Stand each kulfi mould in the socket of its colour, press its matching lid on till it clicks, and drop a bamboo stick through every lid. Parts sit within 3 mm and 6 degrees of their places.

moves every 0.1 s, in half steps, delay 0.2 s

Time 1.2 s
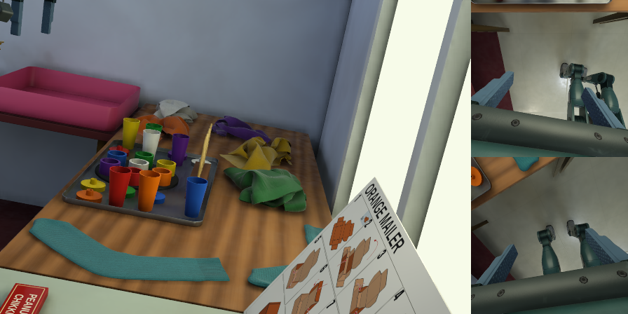C516 R389570532499600500471499404110e355526468 L392556622500600500471500404110e336510671

hold
B503502501
B510506505
B520512511
B529518516
B537523519
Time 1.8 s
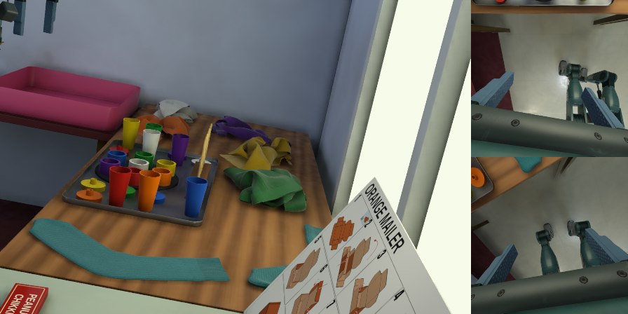C516 R394570535500600500472500404110e361526470 L395556624500600500473500404110e339510673

B544528523
B549531526
B553533527
B555534528
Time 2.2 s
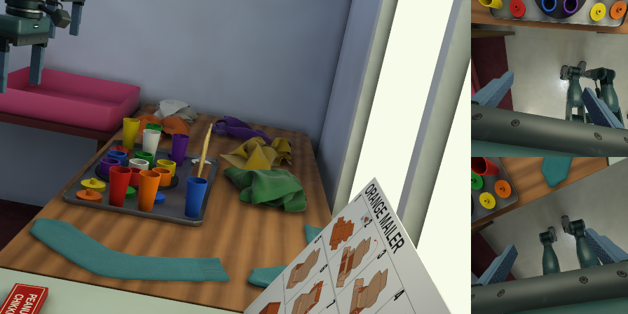C516 R416570549499600500479499402110e387526481 L411556638500600500479500402110e352510683

B554534529
B552533528
B548531526
B543528523
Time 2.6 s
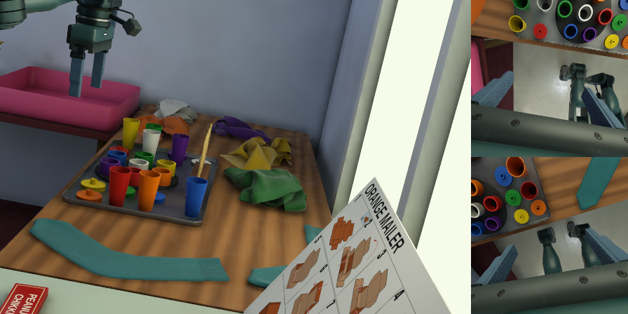C516 R443570568499600499488499401110e420526498 L431556657500600500488500401110e367510696

B536523519
B528517514
B519511510
B510506505
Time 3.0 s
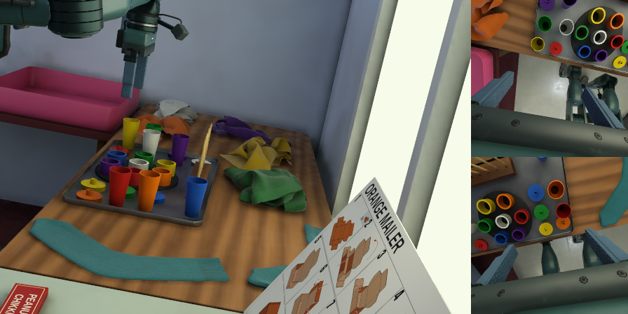C516 R461570583499600499494499400110e442526512 L443556671500600500494500400110e377510706

hold
hold
hold
hold
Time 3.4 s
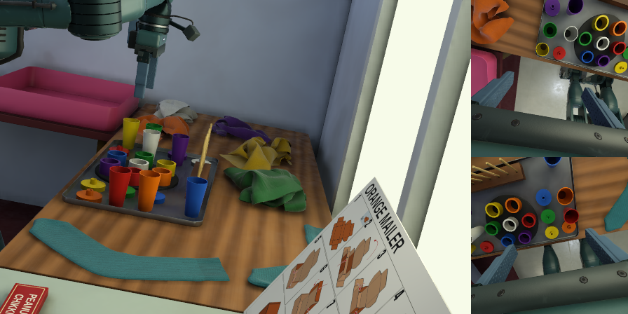C516 R463570585499600499495499400110e445526514 L444556673500600500495500400110e379510708

hold
hold
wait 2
L501502503500498500500
L499506506498496499500
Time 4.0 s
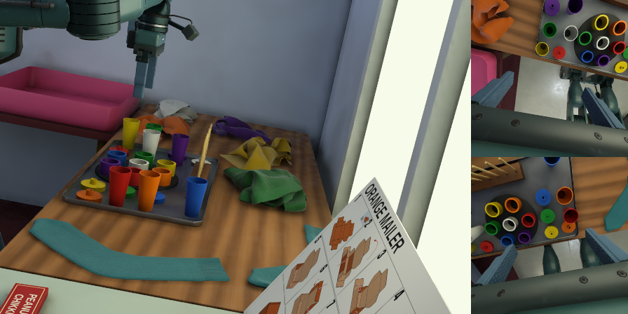C516 R463570585499600499495499400110e445526514 L444556673500600500495500400110e379510708

L500510511496494498500
L500514515494492499500e492524508
L500518515494492499500
L503524514494490499500
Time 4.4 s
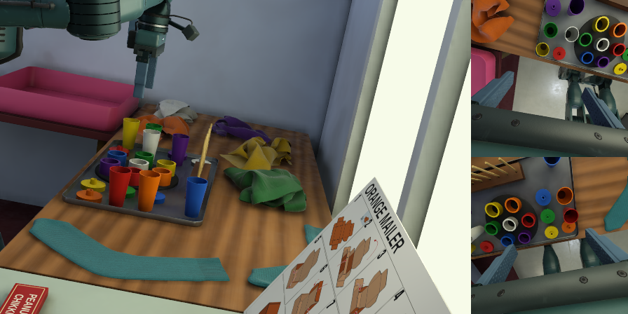C516 R463570585499600499495499400110e445526514 L445558674501600498498498400110e378514709

L503528512491490501500e498538510
L507532509491490501500e502550512
L509536504491492501500e507552509
L514540497491494501500e515550506
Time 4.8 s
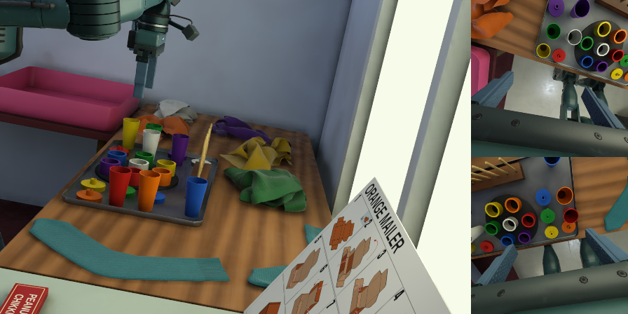C516 R463570585499600499495499400110e445526514 L445563677501600492505492401110e377523711

L517538490493496501500e524550506
L521538481495498502500e532550503
L526536474495502502500e538544499
Re498500499 L528534471497504503500e544538495
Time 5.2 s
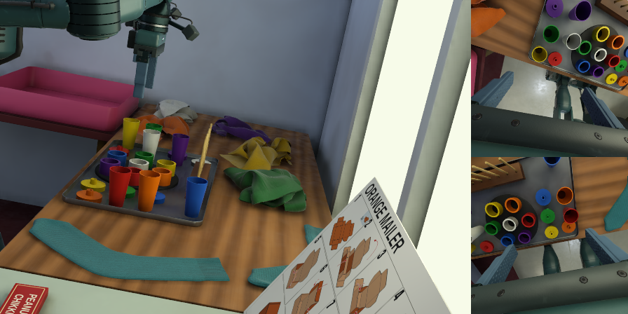C516 R463570585499600499495499400110e445526514 L449571675501599486509486401110e382534712

L529528469502506501500e546528494
L530520465504508500500e550520491
L530516465506508501500e550514489
L529512469507508499500e549506486
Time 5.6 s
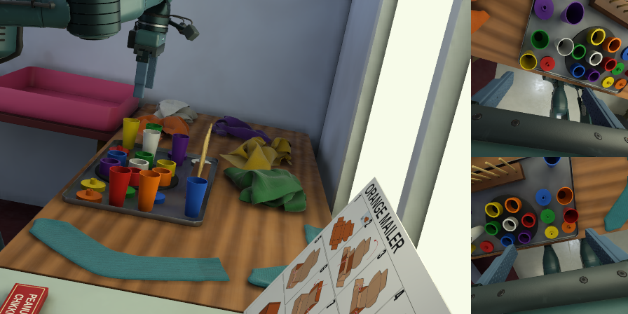C516 R463570585499600499495499400110e445525514 L455578669499599485506485401110e392541711

L527508472509508499500e545500487
L524504475509506499500e540494487
L522502479510506498500e536488487
L519500482510506498500e531490487
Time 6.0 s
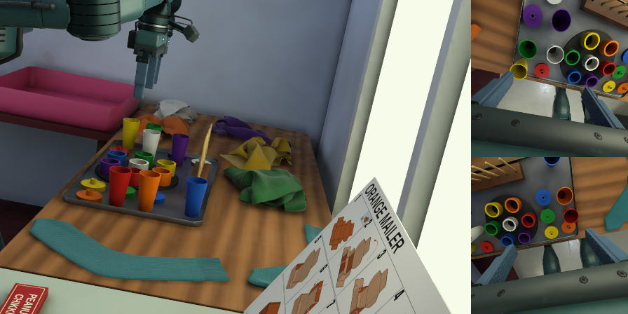C516 R463570585499600499495499400110e445526514 L461580662498600491500491400110e402541708

L514498487510504498500e524492491
L510498491507504499500e518490493
L507498494
hold
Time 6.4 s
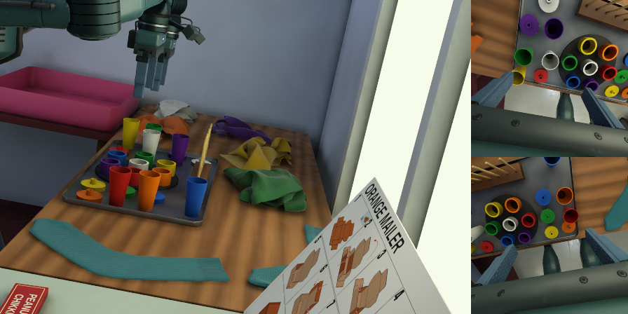C516 R463570585499600499495499400110e445526514 L465580659499600499496499400110e408539705

L500500500501500498500
hold
hold
hold
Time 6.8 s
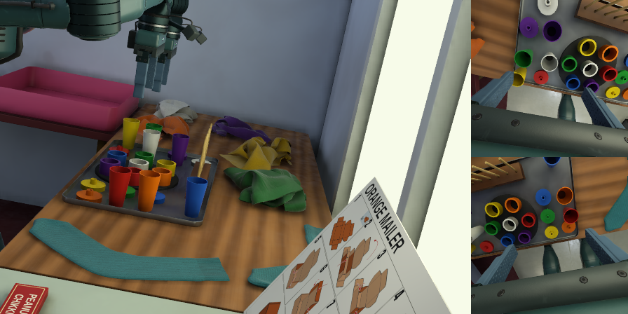C516 R463570585499600499495499400110e445526514 L466580658500600500495500400110e408538705

R499500482 L500518500500500500460
R497500462 L502538501500500500460
R494500437 L500562500499500502460
R492500416 L500580500500500500460
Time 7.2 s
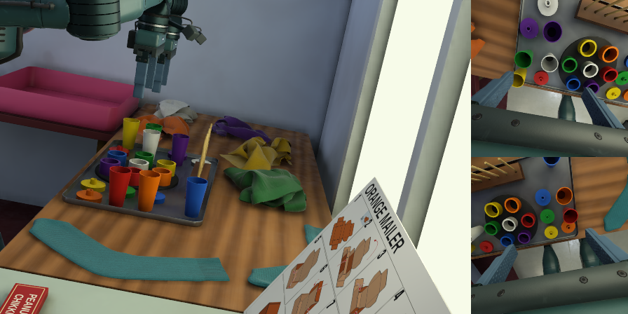C516 R463570583500600499495499400110e445526510 L466583658500600500495500400104e408539706

R493500405 L500584500500500500464
R492500401 L500574500
R491500398 L499554502
R490500400 L500530500
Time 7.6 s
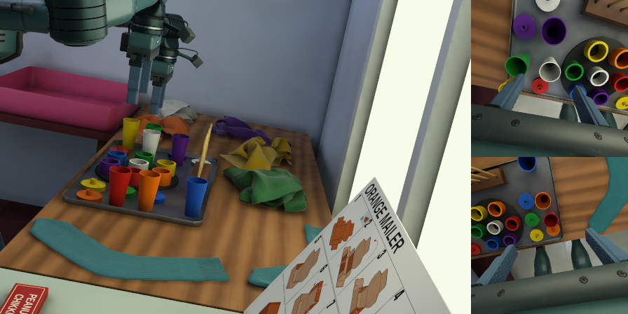C516 R461570564500600500495500400110e440528491 L466599658499600500495499400068e407544706

R492500401 L500512500
R493500399
R491500398 L500500500
R490500400e436502431
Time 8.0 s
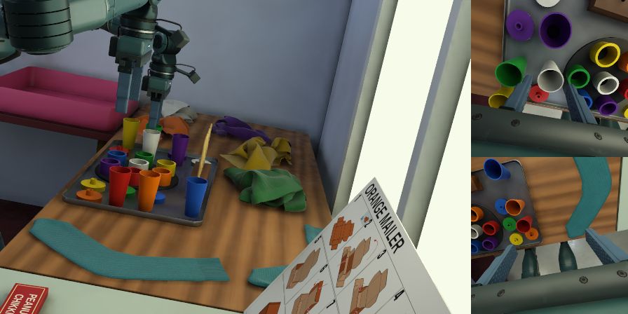C516 R459570542500600500495500400110e429530473 L466605658500600499495499400055e407545705

R492500412
R495500426
R497500446
R498500469
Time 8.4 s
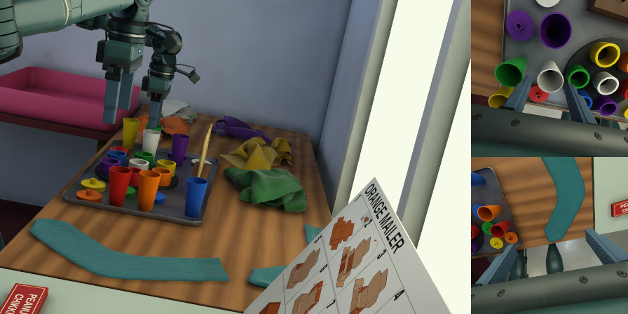C516 R458570521499600500495500400110e416531460 L466605658500600499495499400055e407545705

R499500487
R500500496
hold
hold
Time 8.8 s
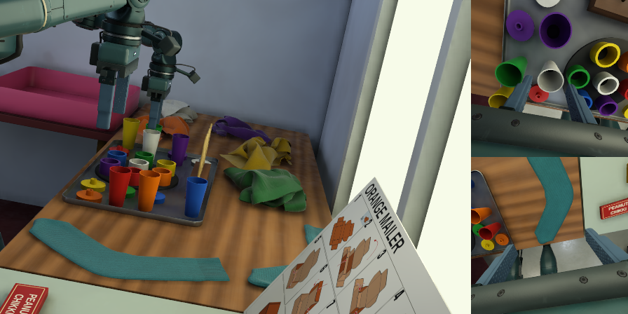C516 R457570515499600500495500400110e414532458 L466605658500600499495499400055e407545705

L499508497
L497518497
L497528497502500501500
L500532500
L502524501
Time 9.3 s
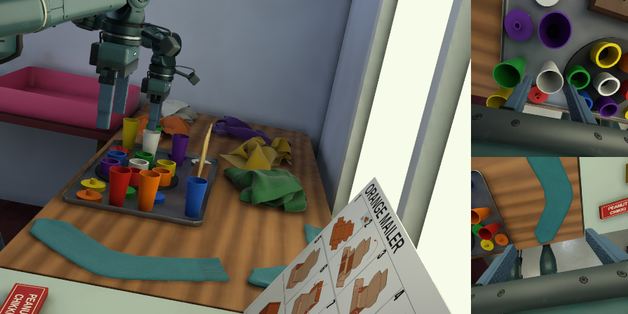C516 R457570515499600500495500400110e414532458 L465608658500600499495499400055e407546705

L500514500
hold
L500502500
hold
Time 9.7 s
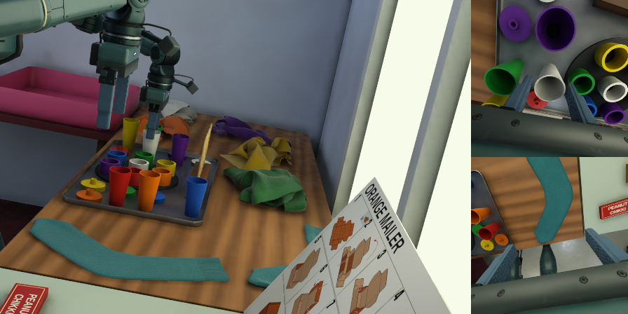C516 R457570515499600500495500400110e414532458 L465612657499600500495500400055e408547705

hold
L500500500500500500487
hold
hold
hold
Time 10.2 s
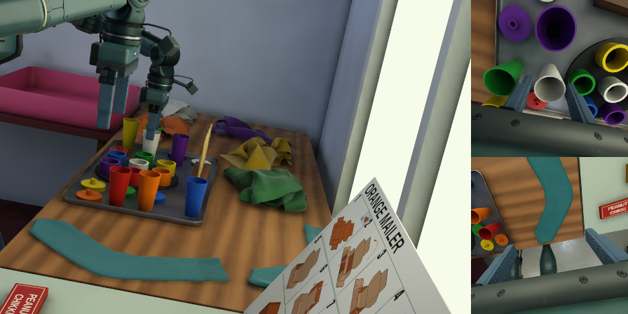C516 R457570515499600500495500400110e414532458 L466613657499600500495500400049e408547705

L500496500
L500482500
L499464497
L499444487
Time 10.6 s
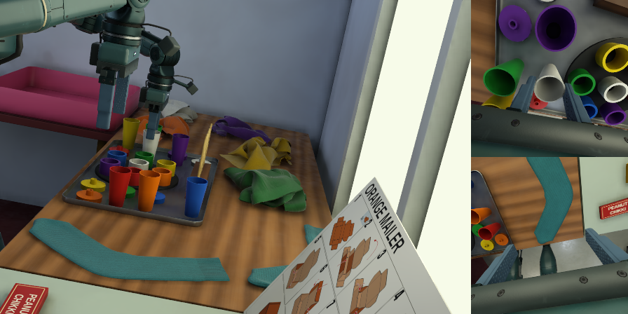C516 R457570515499600500495500400110e414532458 L465612657499600500495500400044e407547705

L499430471e512482497
L496444444e530488487
L496468418e548498475
L493490404e559506464
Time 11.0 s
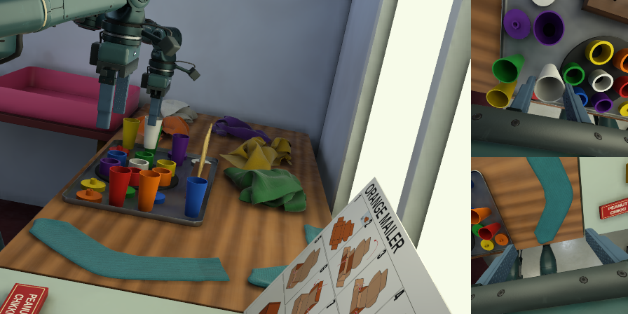C516 R457570515499600500495500400110e414532458 L465599653500600500495500400044e411544704

L493502404
L493510414
L496516427
L497518451
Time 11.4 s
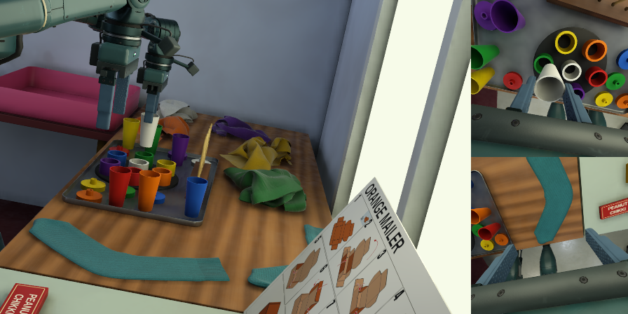C516 R457570515499600500495500400110e414532458 L464597633500600500495500400044e424546695

L498514473
L499508491
hold
L500500500
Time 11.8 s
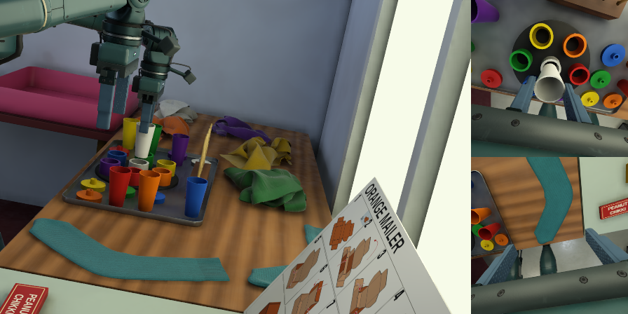C516 R457570515499600500495500400110e414532458 L463601623500600500495500400044e428548690

hold
L500500500
L500508500
L498520499
L498536499
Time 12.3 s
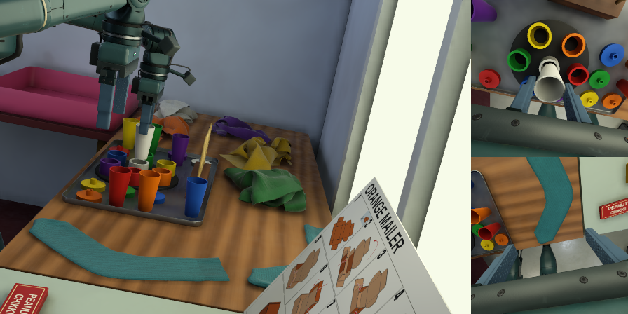C516 R457570515499600500495500400110e414532458 L463601623500600500495500400044e428548690

L500546500
L499538502
L500522500
L500510500
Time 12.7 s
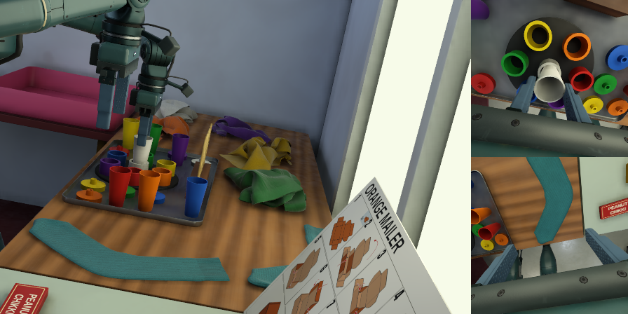C516 R457570515499600500495500400110e414532458 L463610623499600500495500400044e428552690

hold
hold
hold
L500498500500500500511
L500494500
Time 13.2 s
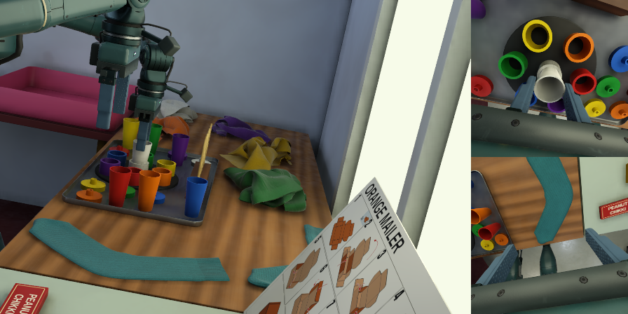C516 R457570515499600500495500400110e414532458 L463611623500600500495500400044e428552690

L500482500
L501466503
L507446509e498472510
L513434521
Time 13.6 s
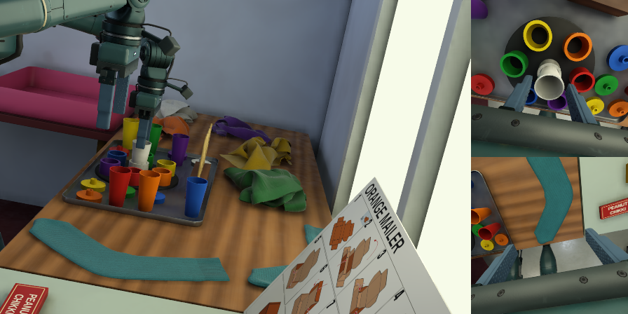C516 R457570515499600500495500400110e414532458 L463607623500600500495500400055e428551690

L527452544
L541478567
L547496579
L547508579498500499500
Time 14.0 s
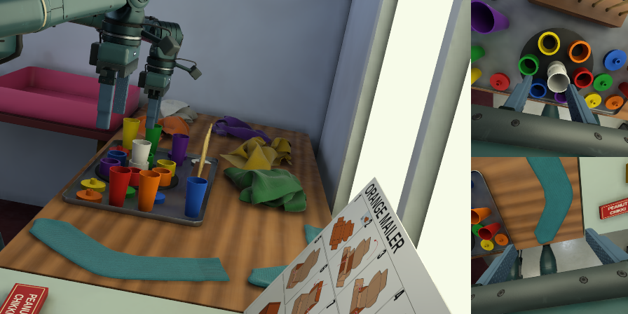C516 R457570515499600500495500400110e414532458 L469597633500600500495500400055e425546694

L545516578
L545520578
L541522567
L535522556
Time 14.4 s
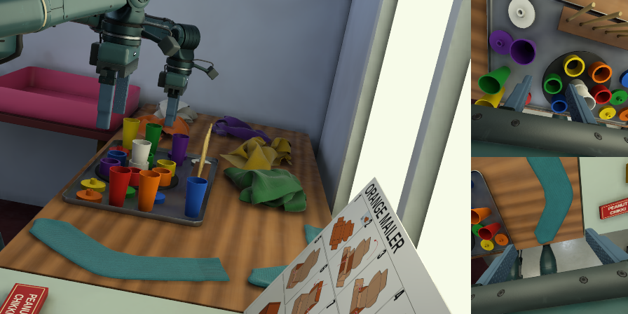C516 R457570515499600500495500400110e414532458 L479600650500600499495499400055e420546698

L523520538
L513516521
L505508509
hold
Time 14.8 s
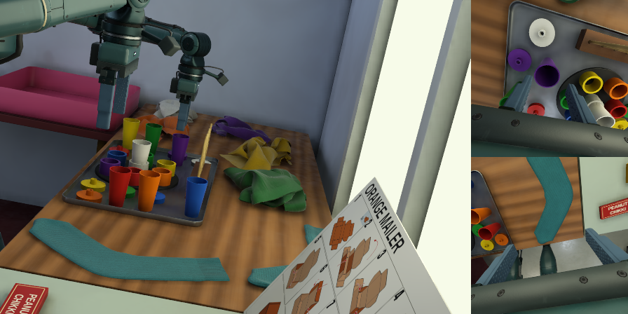C516 R457570515499600500495500400110e414532458 L485604659500600499495499400055e420547698

hold
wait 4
L500512500e503496499
L500524500
L500532500
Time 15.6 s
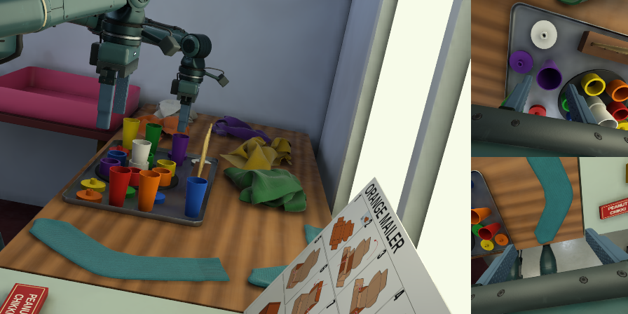C516 R457570515499600500495500400110e414532458 L485605659500600500495500400055e420547698

L500534500
L500524500
L500514500
L500506500
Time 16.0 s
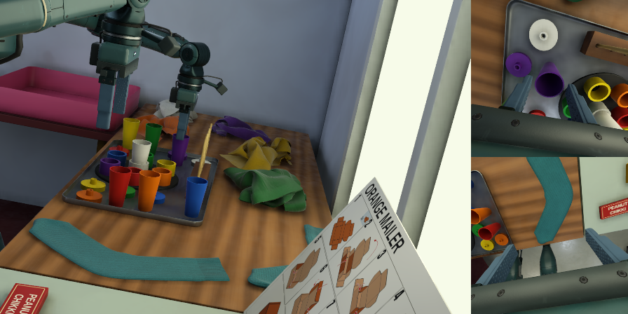C516 R457570515499600500495500400110e414532458 L485611659500600500495500400055e420549697

hold
hold
L500500500500500500487
hold
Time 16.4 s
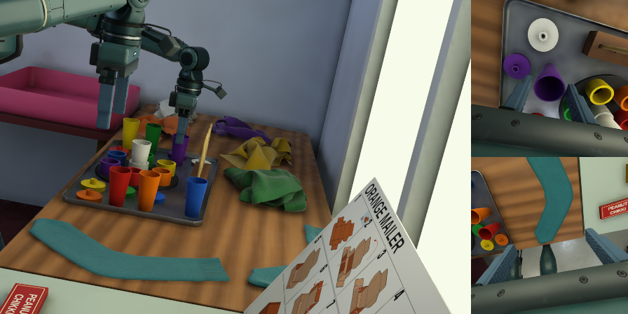C516 R457570515499600500495500400110e414532458 L485613659500600500495499400055e420549697

hold
hold
L500496500
L500482500
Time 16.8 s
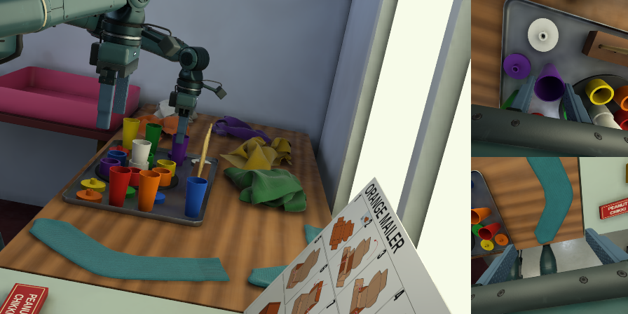C516 R457570515499600500495500400110e414532458 L485613659500600499495499400044e420549697

L497462497
L486444481
L470432463
L457434449
